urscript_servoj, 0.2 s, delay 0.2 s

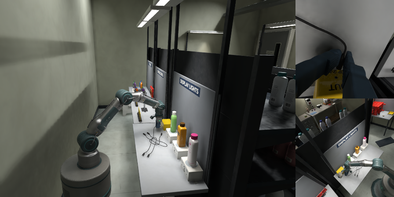R joints 14 41 76 20 56 17, 715 -102 33, 22 24 -95, 63 71 32, 9. Torso joints 55. Base. Camera -543 -1043 776, 73 62 -29, 65 -76 2
servoj([0.2515, 0.7107, 1.3244, 0.3540, 0.9740, 0.2958])
rq_move(229)
set_torso([0.055])
set_base([0.000, 0.000, 0.0000])

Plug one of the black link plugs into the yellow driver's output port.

servoj([0.2616, 0.7412, 1.2624, 0.3479, 1.0080, 0.2980])
rq_move(255)
set_base([0.000, 0.000, -0.0003])
